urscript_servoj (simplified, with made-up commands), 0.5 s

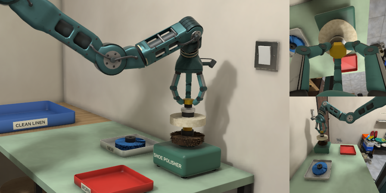R joints -9 49 68 36 -97 124, 620 145 236, 0 -1 -100, -25 -97 1, 35, tips 0 -26 151, 23 13 151, -21 12 151. Torso joints 746. Base. Camera 305 -1165 479, 13 98 -17, 99 -13 1
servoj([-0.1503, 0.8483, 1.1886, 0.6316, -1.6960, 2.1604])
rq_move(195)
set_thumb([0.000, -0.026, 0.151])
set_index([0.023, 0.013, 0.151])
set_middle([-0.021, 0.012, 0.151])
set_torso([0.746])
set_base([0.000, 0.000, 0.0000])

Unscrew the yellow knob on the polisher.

servoj([-0.1412, 1.0145, 0.8337, 0.7297, -1.9169, 1.5896])
rq_move(217)
set_thumb([0.000, -0.027, 0.151])
set_index([0.024, 0.013, 0.151])
set_middle([-0.022, 0.012, 0.151])
